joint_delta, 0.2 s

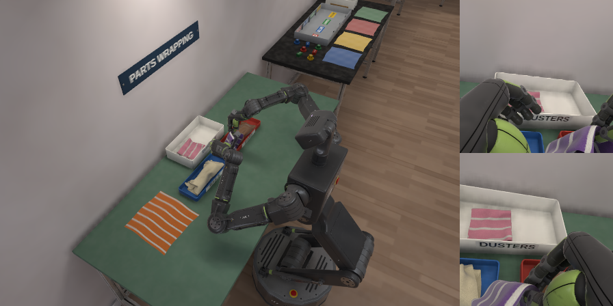R joints 105 39 -89 107 72 -82 99, 525 -106 202, 4 31 -95, 92 -39 -9, 0, tips 13 35 124, 20 49 125, 4 50 127, -13 48 122, -28 49 109. L joints 59 31 -46 123 38 -77 98, 502 6 221, 22 -75 -63, -97 -22 -8, 54, tips 15 -12 124, 21 -81 125, 4 -81 125, -13 -82 122, -28 -84 109. Torso joints 349. Base. Camera -164 982 1407, 37 -58 -73, -85 -53 -1

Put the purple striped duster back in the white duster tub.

R503486494514475471571499t504520493i499490495m500493497r500500500l500500500 L486486492521449478543501t500500500i500500500m500500500r500500500l500500500 B500500500
